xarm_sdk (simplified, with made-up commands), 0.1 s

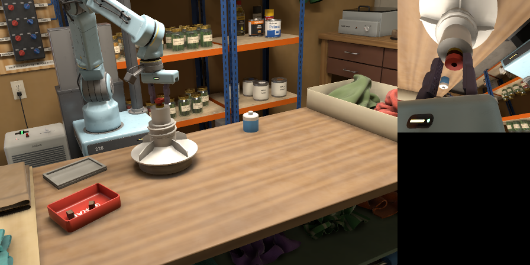R 541 92 211, 0 0 -100, -72 -69 0, 35. Base. Camera 1591 -224 521, -86 37 -37, 42 91 -6
arm.set_servo_cartesian([540.5, 91.7, 210.9, -180.0, -0.1, -46.4])
arm.set_gripper_position(414)
base.move(0.0, 0.0, 0.0)

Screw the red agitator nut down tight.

arm.set_servo_cartesian([541.2, 91.0, 210.9, -179.9, -0.1, -44.0])
base.move(0.0, 0.2, 0.0)
